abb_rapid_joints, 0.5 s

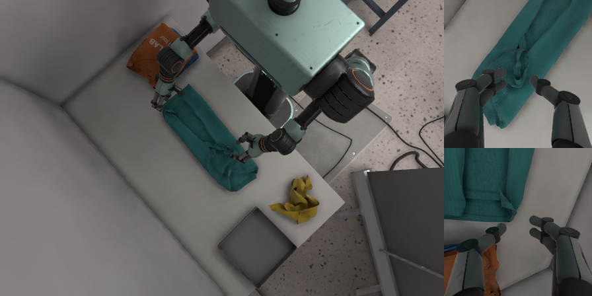R joints -30 0 118 7 -60 -16, 371 -216 82, 47 11 -88, 85 21 48, 38, tips 0 -28 146, 12 27 147, -12 27 147. L joints -44 -3 123 30 -54 11, 287 127 96, 45 -41 -79, -84 -49 -23, 38, tips 0 28 145, 12 -27 146, -12 -27 146. Torso joints 870. Base. Camera 421 173 1322, -8 -7 -99, -72 70 0
T_ROB_R: MoveAbsJ [-29.7,0.0,118.4,7.1,-60.2,-15.9], vmax, fine, tool0;
T_ROB_R: g_MoveTo 38.1;
T_ROB_R: Set_thumb [0.0,-28.1,145.6];
T_ROB_R: Set_index [11.5,26.9,146.6];
T_ROB_R: Set_middle [-11.5,27.3,146.6];
T_ROB_L: MoveAbsJ [-44.2,-3.2,123.5,29.5,-54.3,10.7], vmax, fine, tool0;
T_ROB_L: g_MoveTo 38.4;
T_ROB_L: Set_thumb [0.0,28.4,145.5];
T_ROB_L: Set_index [11.5,-27.3,146.4];
T_ROB_L: Set_middle [-11.5,-26.9,146.5];
Set_torso [870.2];
Set_base [0.0,0.0,0.0];

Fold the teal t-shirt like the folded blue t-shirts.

T_ROB_R: MoveAbsJ [-28.1,2.0,116.8,8.8,-60.6,-14.8], vmax, fine, tool0;
T_ROB_R: g_MoveTo 37.9;
T_ROB_R: Set_thumb [0.0,-28.4,146.0];
T_ROB_R: Set_index [11.5,27.3,147.0];
T_ROB_R: Set_middle [-11.5,27.0,146.5];
T_ROB_L: MoveAbsJ [-42.7,-5.6,122.8,27.3,-56.0,10.4], vmax, fine, tool0;
T_ROB_L: g_MoveTo 38.7;
T_ROB_L: Set_thumb [0.0,28.6,145.1];
T_ROB_L: Set_index [11.5,-27.4,146.3];
T_ROB_L: Set_middle [-11.5,-27.9,146.3];
Set_base [-9.8,-65.2,12.4];
